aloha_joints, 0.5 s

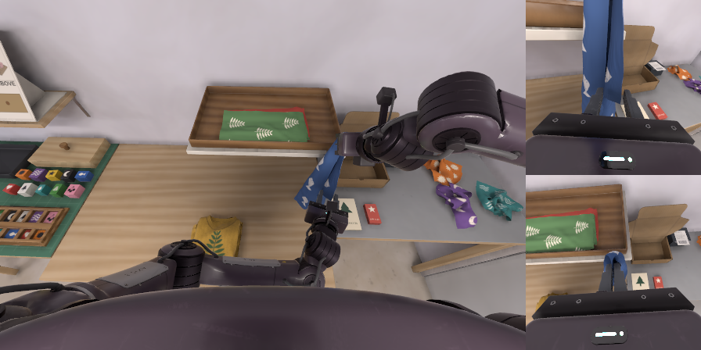R joints 98 66 -89 136 -77 -32 156, 489 -217 1264, 69 0 -72, 0 -100 0, 2. L joints 28 -6 -98 77 63 -43 23, 444 -213 1067, 88 -32 -34, -34 -94 0, 37. Torso joints 944. Base. Head 0 55. Camera 127 -3 1644, 57 0 -82, 0 -100 0
[0.490, -0.098, -1.710, 1.344, 1.108, -0.755, 0.404, 0.33, 1.718, 1.156, -1.549, 2.376, -1.346, -0.564, 2.719, 0.02, 0.944, 0.000, 0.000, 0.000, 0.000, 0.960]

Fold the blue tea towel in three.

[0.491, -0.096, -1.708, 1.350, 1.108, -0.759, 0.400, 0.17, 1.718, 1.156, -1.549, 2.376, -1.346, -0.565, 2.718, 0.00, 0.944, 0.000, 0.000, 0.000, 0.000, 0.959]
